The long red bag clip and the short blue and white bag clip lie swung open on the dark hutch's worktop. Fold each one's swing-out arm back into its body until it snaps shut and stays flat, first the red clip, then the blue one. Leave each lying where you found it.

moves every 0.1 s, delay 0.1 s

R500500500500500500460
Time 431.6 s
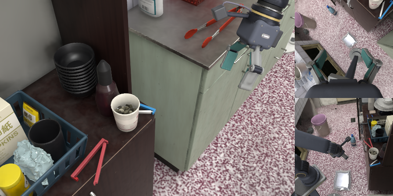C547 R546610371469588464486534593096e615514362

R492501501501501501460
R479503502502504502460
R465506502502507503500
R453509502503509505500
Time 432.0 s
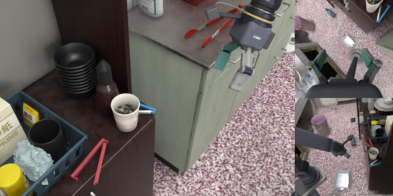C547 R540611371466588467489532594095e612514364

R447511498504510506460
R447512494505511506460
R448513490505512507460
R449514486505513507460
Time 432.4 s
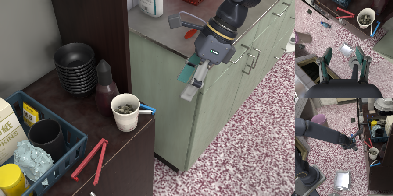C547 R517617369455587478502526597064e597516369

R451517482505514507460
R454519477506514507460
R459522473506515507460
R463524469507516507500
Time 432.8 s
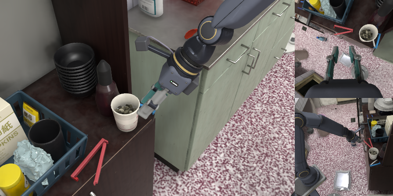C547 R496625361444583495520519596027e580521366

R469526467508516507500e469527436
R477527466510515508500e477532432
R484529468510515508500e482536438
R490531469511514509500
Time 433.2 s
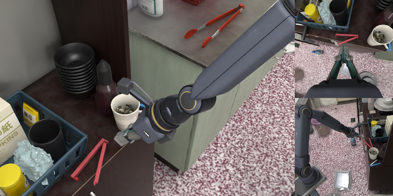C547 R485636348438577516538512592000e566532341

R495533472512513509500
R498537476512512509500
R499536483510510509500
R499532489508507508500
